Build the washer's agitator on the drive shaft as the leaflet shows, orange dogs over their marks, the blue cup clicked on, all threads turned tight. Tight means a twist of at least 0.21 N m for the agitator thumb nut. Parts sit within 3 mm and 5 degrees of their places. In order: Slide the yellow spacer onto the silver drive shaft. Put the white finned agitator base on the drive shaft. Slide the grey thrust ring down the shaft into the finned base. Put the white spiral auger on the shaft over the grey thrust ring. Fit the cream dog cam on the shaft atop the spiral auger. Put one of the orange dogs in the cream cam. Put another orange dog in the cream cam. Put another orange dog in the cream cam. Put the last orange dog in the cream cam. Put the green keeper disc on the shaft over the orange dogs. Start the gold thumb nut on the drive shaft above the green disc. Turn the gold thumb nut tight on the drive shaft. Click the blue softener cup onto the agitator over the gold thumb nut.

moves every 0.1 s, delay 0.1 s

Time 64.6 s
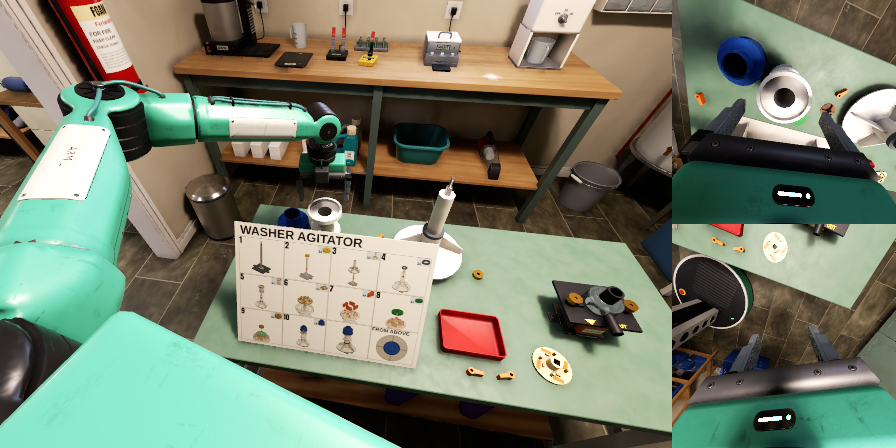C547 R638592267500600500594500534070e654558178 L491630398500600500600500500110e412553353

L499522499
L499523500
L499521500
L499518499
L499512498
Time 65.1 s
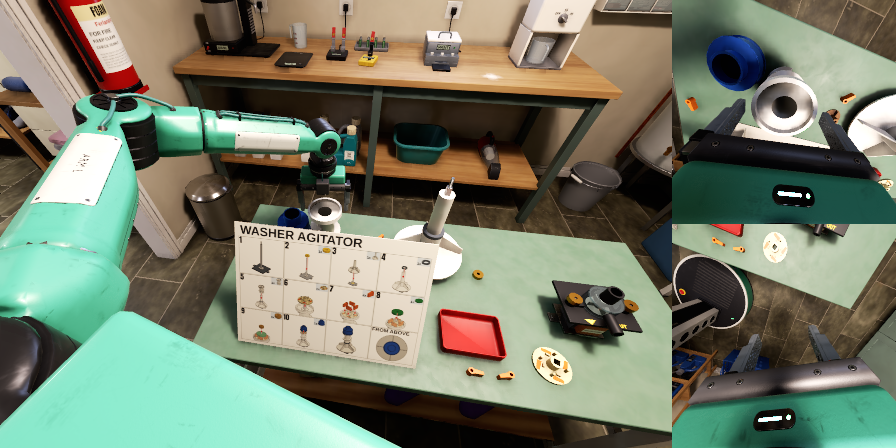C547 R638592267500600500594500534070e654558178 L491642398500600500600500500110e414559353

hold
hold
L499499500
hold
L500499499500500500482
L500499499
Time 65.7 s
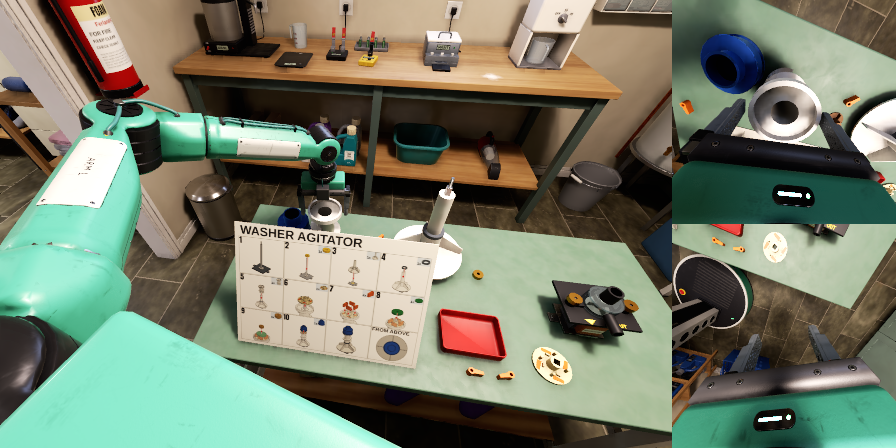C547 R638592267500600500594500534070e654558178 L491644398500600500600500500110e414560353

hold
hold
L500492500e504493502
L501479499500500500494
L511463498500497500500
